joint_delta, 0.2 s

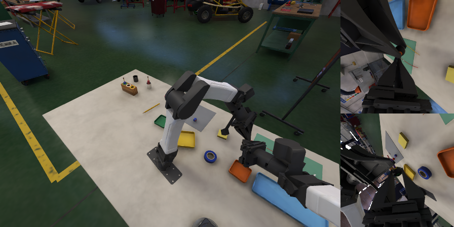R joints 51 6 124 -9 71 -88, 354 89 128, 25 84 -48, -35 -38 -85, 22. L joints 13 11 104 39 44 19, 381 90 130, 13 -77 -63, 14 64 -75, 3. Camera -107 61 647, 46 53 -72, 75 -66 0

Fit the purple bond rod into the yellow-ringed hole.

R500500500500503500516 L500500500504500500497
